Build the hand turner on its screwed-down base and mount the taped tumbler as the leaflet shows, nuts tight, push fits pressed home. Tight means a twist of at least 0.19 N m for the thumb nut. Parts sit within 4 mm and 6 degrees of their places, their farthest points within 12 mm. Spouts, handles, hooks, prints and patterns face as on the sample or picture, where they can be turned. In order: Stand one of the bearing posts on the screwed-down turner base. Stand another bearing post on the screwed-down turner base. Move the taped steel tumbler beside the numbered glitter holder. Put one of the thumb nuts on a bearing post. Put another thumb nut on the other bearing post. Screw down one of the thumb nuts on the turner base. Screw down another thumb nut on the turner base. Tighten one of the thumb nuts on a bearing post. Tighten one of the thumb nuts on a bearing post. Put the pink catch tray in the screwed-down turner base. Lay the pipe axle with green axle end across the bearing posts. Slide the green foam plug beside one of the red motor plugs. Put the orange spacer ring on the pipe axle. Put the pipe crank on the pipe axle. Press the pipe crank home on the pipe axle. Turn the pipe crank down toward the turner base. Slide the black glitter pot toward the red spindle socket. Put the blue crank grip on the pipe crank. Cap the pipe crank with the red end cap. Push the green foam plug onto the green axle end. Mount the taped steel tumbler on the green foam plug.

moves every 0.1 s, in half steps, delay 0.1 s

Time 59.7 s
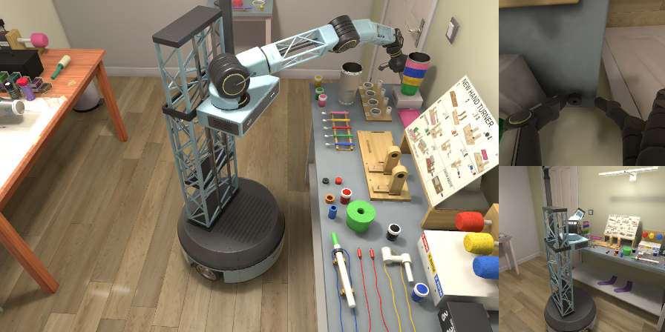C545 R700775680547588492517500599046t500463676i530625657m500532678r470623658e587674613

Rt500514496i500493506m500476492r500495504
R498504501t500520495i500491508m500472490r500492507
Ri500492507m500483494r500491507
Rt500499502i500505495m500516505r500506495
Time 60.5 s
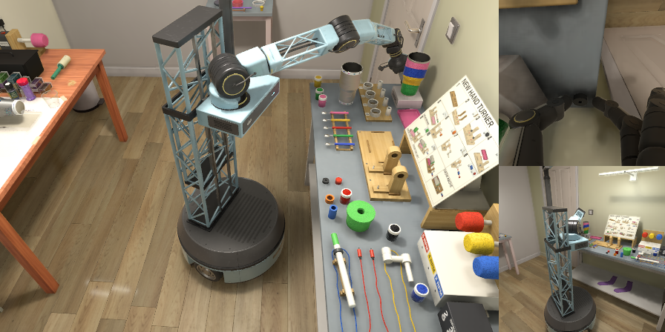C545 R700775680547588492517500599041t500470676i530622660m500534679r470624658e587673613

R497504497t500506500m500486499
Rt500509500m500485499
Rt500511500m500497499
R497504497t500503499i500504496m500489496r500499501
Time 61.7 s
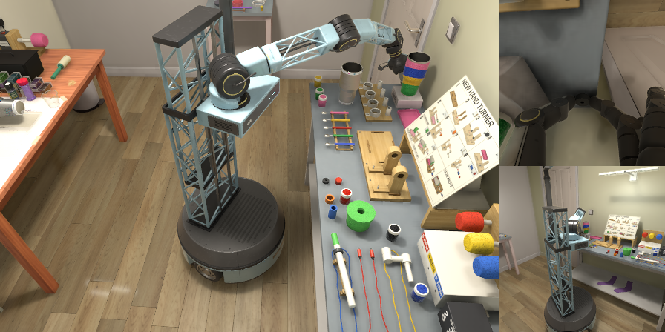C545 R699774680546588493517500599023t500477675i530616665m500523678r470610669e587669612

R450414487496488493500t500506498i500492505m500491497r500502499e499394442
R434408479494484489500t500507498i500492505m500490497r500501500e495384424
R423412473491482489500t500508497i500495503m500487496e494398411
R418412466491482489500t500509497i500493504m500485495r500499500e494410401
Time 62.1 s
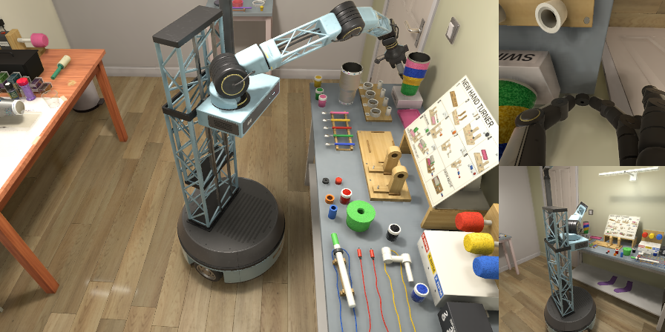C545 R689757678553585494508503600023t500477675i530607670m500523678r470609669e586648597

R413410455490480490500t500511496i500493504m500483494e481400407
R407408444491480492500t500513495m500480493e463384417
R403412432491480495500i500496502m500479492r500503498e448378421
R404418421490482498500i500497501e438380422
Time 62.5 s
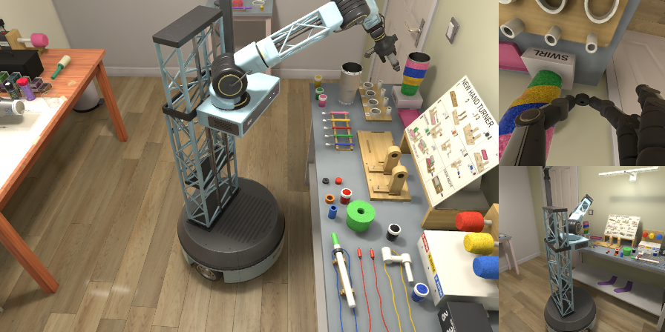C545 R671740669560580496495509599022t500477675i530601674m500522678r470603673e580626580

R406424411490484500500i500497501e431388419
R407428406491484502500i500497501e423392419
R409434402493486504500i500497501e414398418
R412440396495488504500e407406419
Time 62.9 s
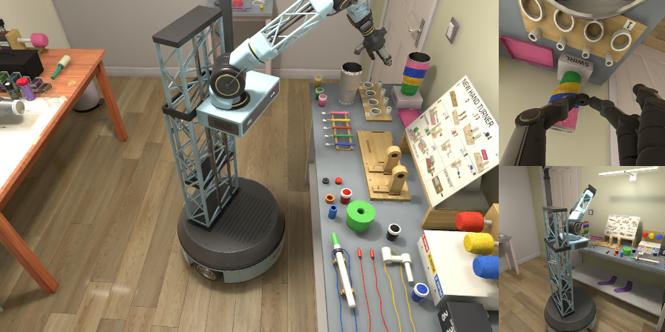C545 R652725651561579499483515597022t500477675i530597675m500522678r470605672e564604564

R416450395495488507500e402414422
R424458395496490508500e400422429
R433464403498490507500e402432438
R439470407499490508500e406442445
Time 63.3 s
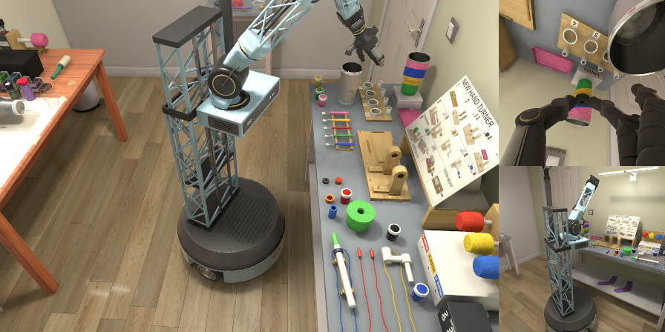C545 R636715631559581502474516595022t500477675i530595676m500522678r470605672e544588550

R446478412499492508500e411452452
R455482418501494507500e420462460
R459488425501494507500
R461488428502494509500
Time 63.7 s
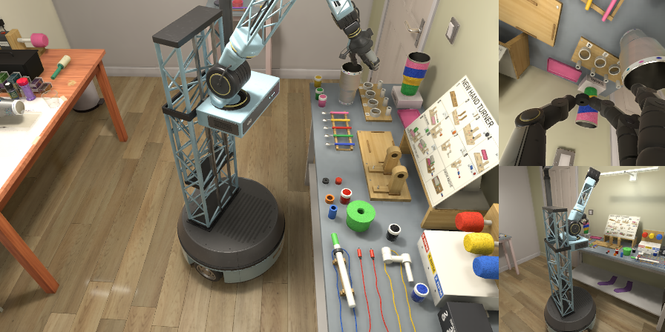C545 R625711615556583506468515594022t500477675i530595676m500522678r470605672e527579542

R466492430504494507500
R468494430504494507500
R470496432504496507500t500511496i500499500m500483494r500503498e441482479
R470498432505496506500t500510497m500485495e440482487
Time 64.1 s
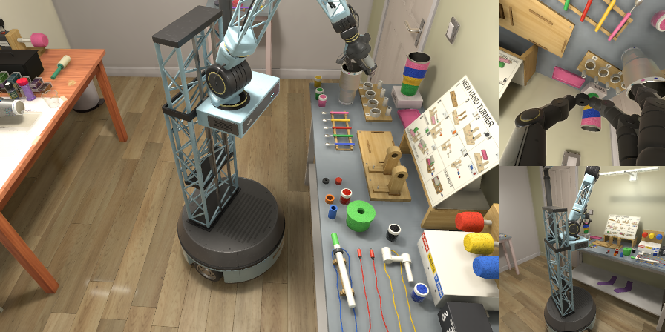C545 R618709601551585510463511592022t500477675i530595676m500522678r470605672e514575536

R472500435505496506500t500511496m500483494e446486485
R475504432505496506500t500507498m500489497e458496467
R478506433505496506500t500509497m500487496e466504453
R475506432505496506500t500508497i500500501m500489496e467508441
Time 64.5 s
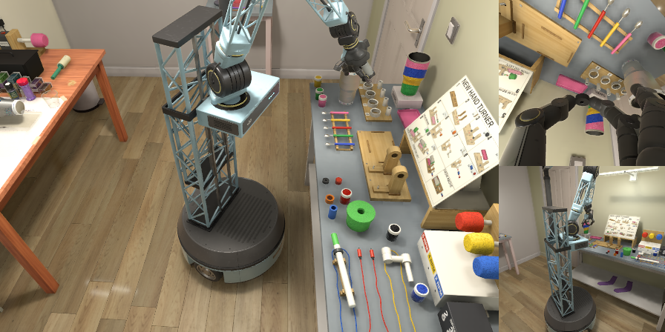C545 R613709588548587514460507592022t500477675i530594676m500522678r470605672e504573531

R473510424505496506500t500506498m500490497e466512437
R475516409507498505500t500508497m500488496e465516433
R474524397507498505500t500507498m500490497e466520427
R474534384504498505500t500508497m500488496e468530415
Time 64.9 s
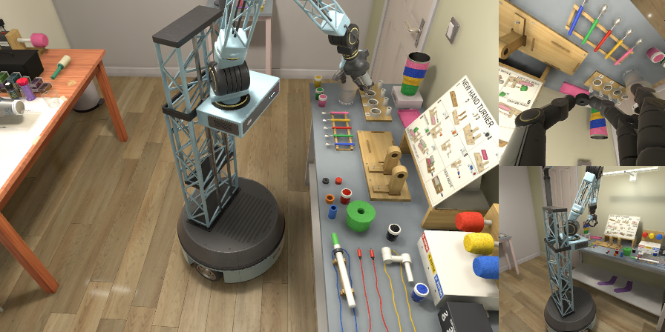C545 R607712571544588519458501591022t500477675i530594677m500523678r470605672e497576518

R478546373t500509497i500500499m500485495e471540405
R486560369t500511496m500483494e484548405
R498570375500500500500t500512495m500481493e500552412
R511584385t500513495m500480492e525556423
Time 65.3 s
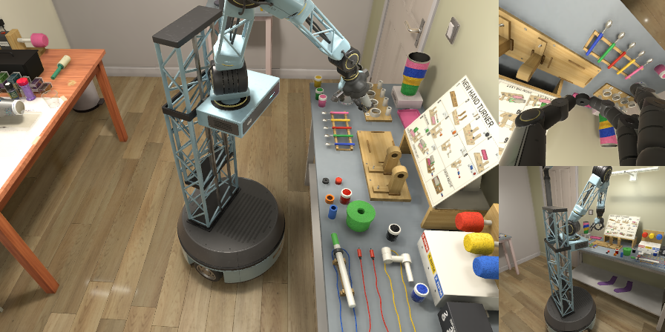C545 R603722546542588521457499590022t500477675i530594676m500522678r470605672e494586498

R524594394e545560432
R537604410e568562444
R550608425e587564457
R557610443e601562474
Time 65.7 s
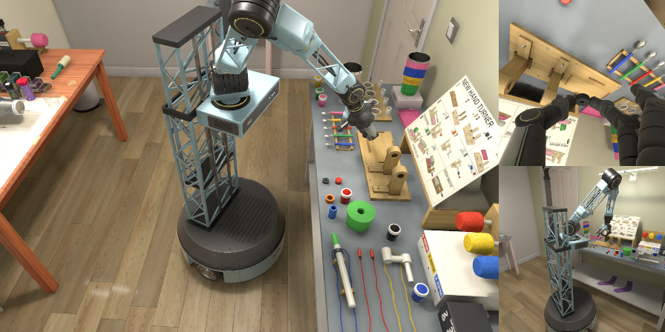C545 R608741526542588521457499590021t500478675i530594676m500522678r470605672e504600483

R555604457e602556489
R538580474e583536507
R520552489e561514520
R506522498e535496523
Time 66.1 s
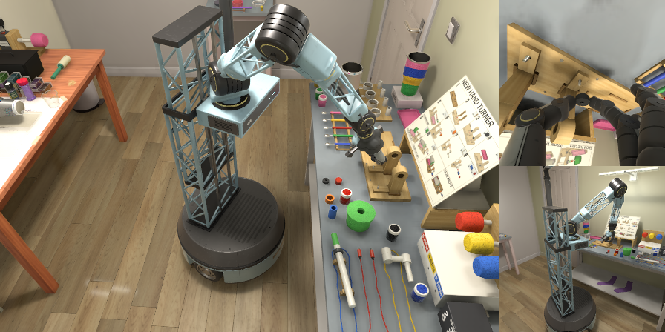C545 R617760518542588521457499590021t500478675i530594676m500522678r470605672e519610480

Re518492519
Rt500509497m500486496
R501498502500500500500t500505499i500500501m500491498
hold
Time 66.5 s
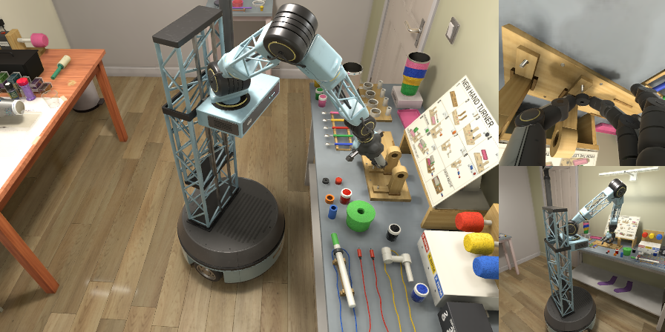C545 R617762518542588520457500590022t500477675i530594676m500523678r470605672e521609482

Rt500506498
hold
hold
hold
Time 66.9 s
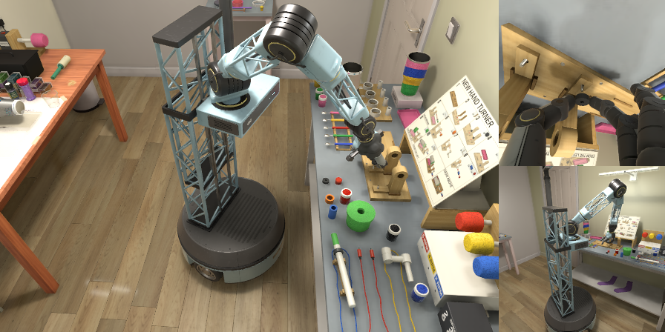C545 R618762518542588520457500590023t500477675i530594677m500523679r470605672e521609482

hold
R500500503
hold
hold
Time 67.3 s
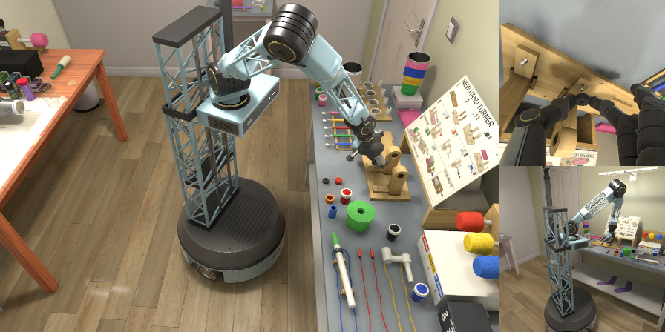C545 R618762518542588520457500590023t500477675i530594677m500523679r470605672e522609482

hold
R499504496
R498510494497502500500
R498512494
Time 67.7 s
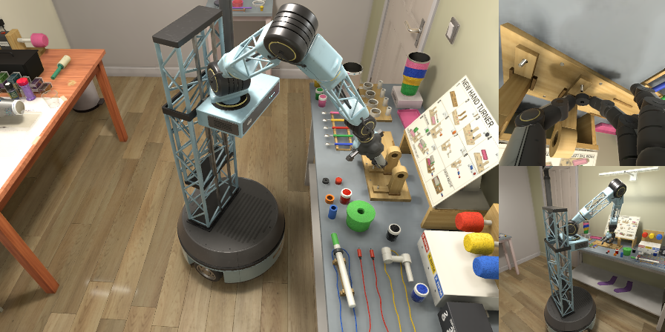C545 R617763517543588520458500591023t500477675i530594677m500523679r470605672e523609483

R499510498496500498500i500500499m500489497
R497510497m500490497
R499510498
R500510500
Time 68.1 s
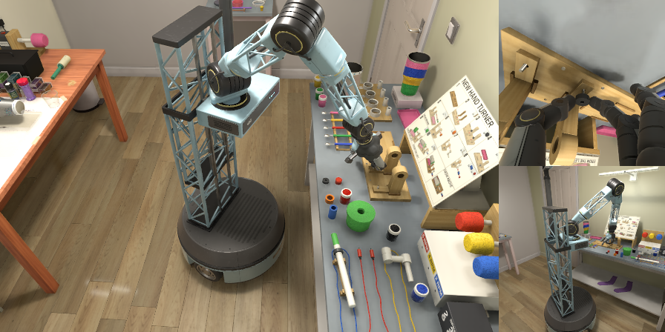C545 R617765517543588518458502591023t500477675i530594676m500523679r470605672e527607488

R500508500
hold
hold
hold
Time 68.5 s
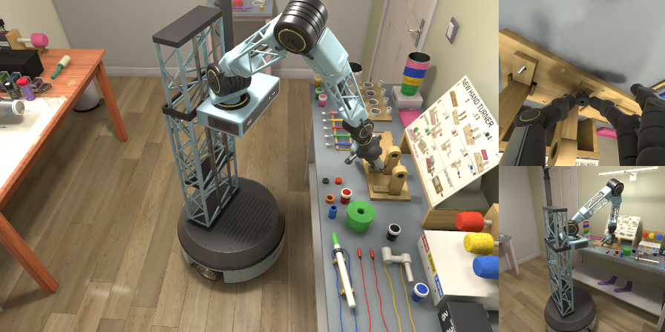C545 R617766517543588518458502591023t500477675i530594676m500523679r470605672e528607489

R500502500497500505500t500503499m500495498r500501499
R501504502495500509500t500499500m500499500r500501500
R503502500495500509500m500501500
Rt500499500r500502499
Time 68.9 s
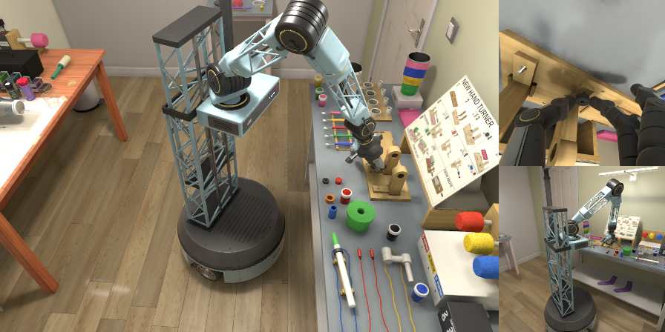C545 R617767517539591516457502590025t500476676i530594676m500524679r470604673e529607489

Rt500499500m500501500
R500500500t500498500i500502499m500500499
Rt500495500i500506498m500505499r500503498
Rt500491500i500518491m500508499r500510493
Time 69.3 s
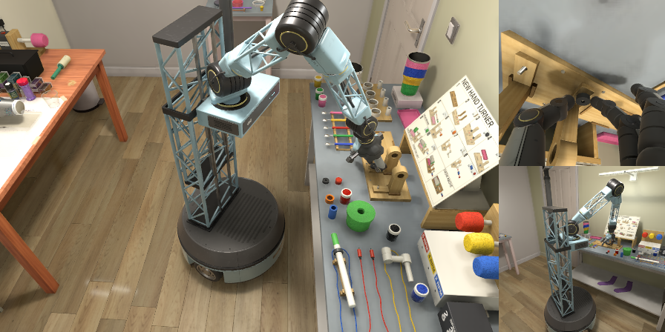C545 R617767517539591516457502590029t500474676i530596675m500526679r470606672e529607489

R494490499502502499500t500493500i500520489m500507499
R479466497503506497500t500495500i500518488m500503499r500509494
R454456491503514503500i500514490r500507495
R419472484500524516500i500510492m500499500r500505495e456450528
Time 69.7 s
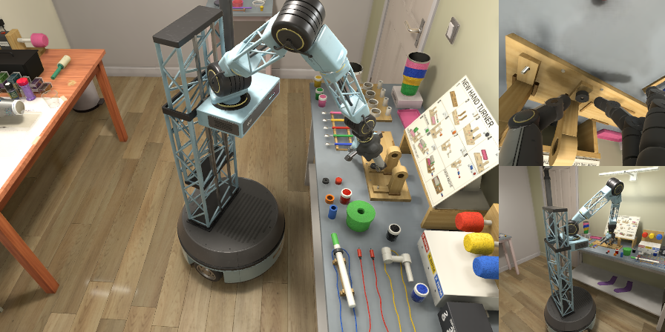C545 R613762516540591515462501592042t500467676i530618663m500532678r470616664e523603490

R397496481497530528500r500506495e477450545
R387508479495534535500i500503497r500507494e487456550
R383508477494536536500
R383510477494536536500
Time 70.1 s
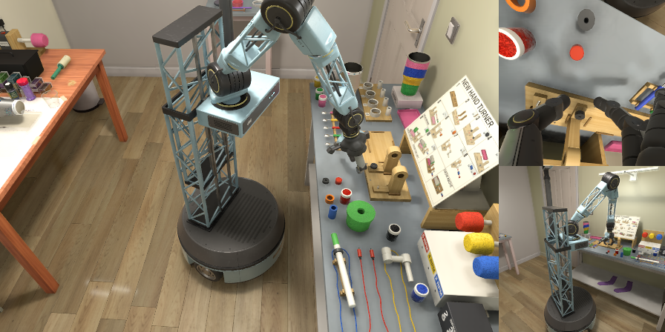C545 R591762512523597506484498599041t500467676i530624658m500532678r470624658e520594500

R387510479495534535500
R393510480497532534500
R414506483497528528500
R451504491497516518500
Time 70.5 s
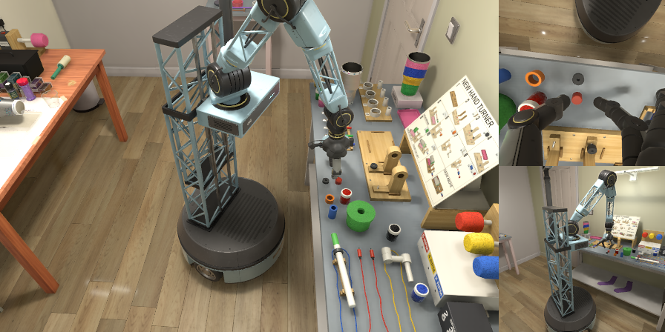C545 R570763508503600501506499600041t500467676i530624657m500532678r470623658e518590504

hold
hold
hold
R500526497
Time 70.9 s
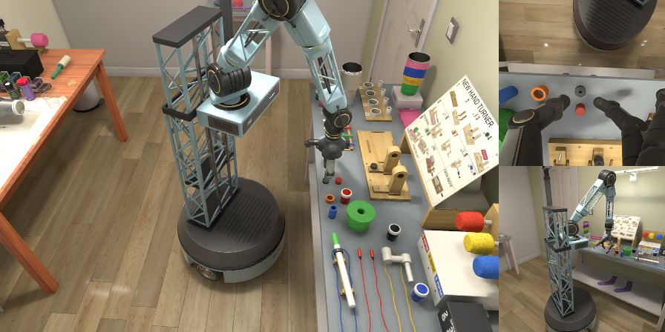C545 R568764508500600500508500600041t500467676i530624657m500532678r470623658e518590504

R501550494
R501560494
R500550497
R498532501
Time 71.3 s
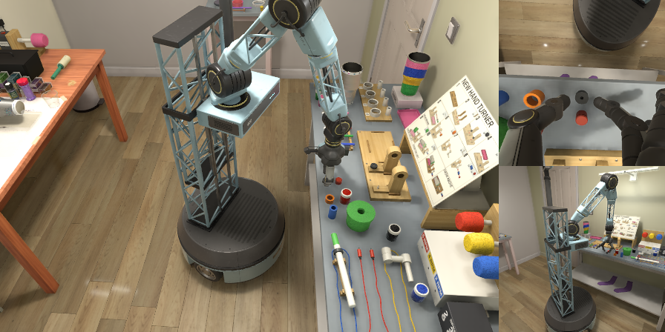C545 R568774507500600500508500600041t500467676i530624657m500532678r470623658e528596502

R500520500
R500508500
hold
hold
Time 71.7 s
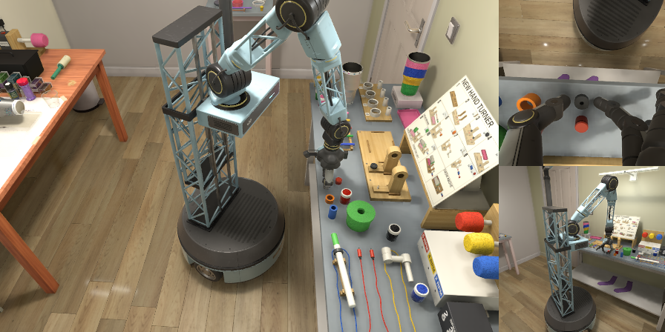C545 R568776507500600500508500600041t500467675i530624657m500531678r470623658e531598503

hold
Rt500503500m500497500
R500502500t500506500m500494500
Rt500510500m500490500
Rt500511500m500489500
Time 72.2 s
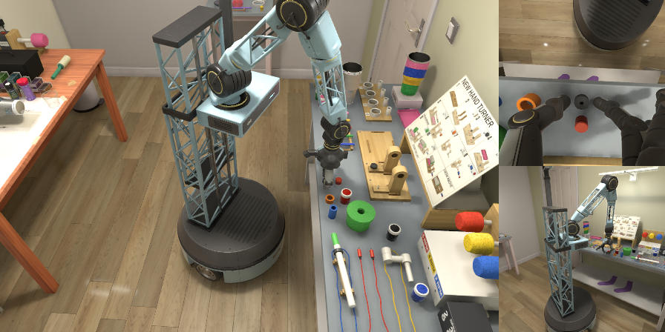C545 R568776507500600500508500600036t500469676i530624657m500528678r470623658e531598503

Rt500511500m500489500
Rt500504499i500499501m500494498r500500499
Rt500508497i500494505m500487495r500497503
Rt500512495i500493506m500480491r500493506
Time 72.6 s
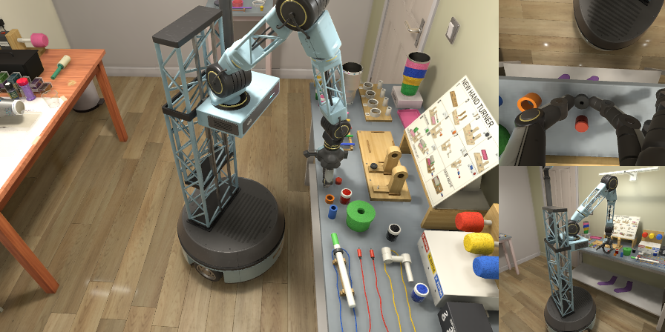C545 R568776507500600499508501600024t500475676i530624657m500522678r470622660e531597503

Ri500492506m500481492r500492506
R498496501t500513496i500492506m500480493r500491507
R498482501i500492506r500493505
R515464496500492500500i500492505r500493505
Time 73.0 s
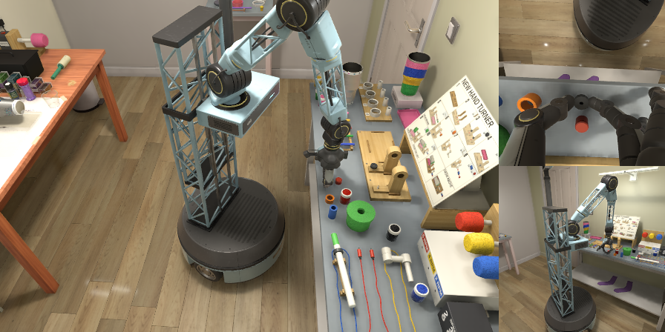C545 R568776507500600500508500600022t500476675i530615665m500521677r470613667e529597503

R538452487497478503500i500492505r500496503
R572454477495462504500i500492505m500480492r500496502
R601464469497448505500i500492505r500499501
R619472462500438503500i500492505
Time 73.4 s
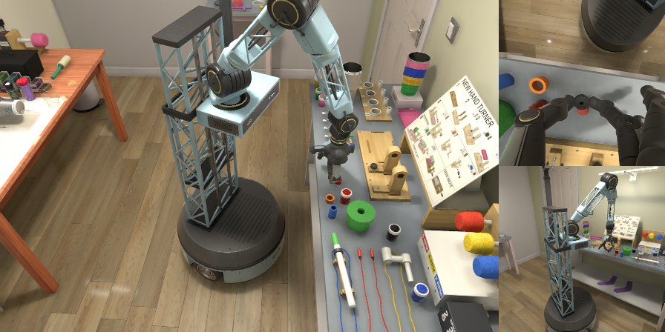C545 R578767504498600497490503599022t500476675i530605671m500521678r470606671e524597499

R622474459506434498500i500492504
R619474459506446495500
R619474459505468496500
R607484466i500497501e531548469
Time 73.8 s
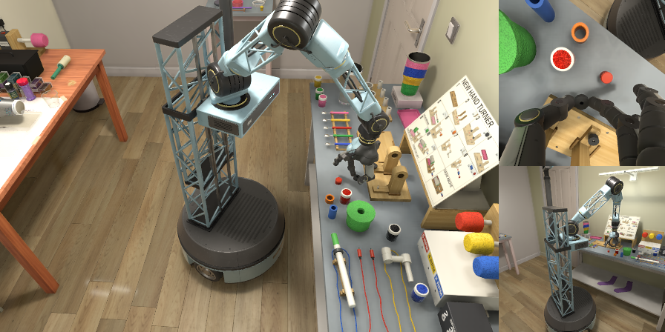C545 R601761496499600500452500588022t500476675i530597675m500521678r470606672e526608487

R583498475500498497500
R547510485
R521514493
R504512499
